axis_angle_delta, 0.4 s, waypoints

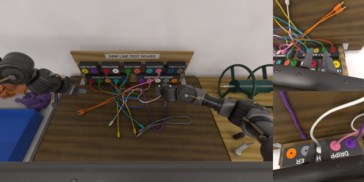R 609 -164 73, 69 6 -72, -9 100 -1, 14. L 494 295 216, 45 -22 -87, 43 90 0, 28. Base. Head 0 54. Camera 123 0 723, 58 0 -81, 0 -100 0

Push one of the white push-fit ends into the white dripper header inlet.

right position: 3.4 0.4 -0.6; rotation: 0.01 -0.01 -1.00 4.9; gripper: 0.0
left position: 0.0 0.0 0.0
base: 0.0 0.0 0.0
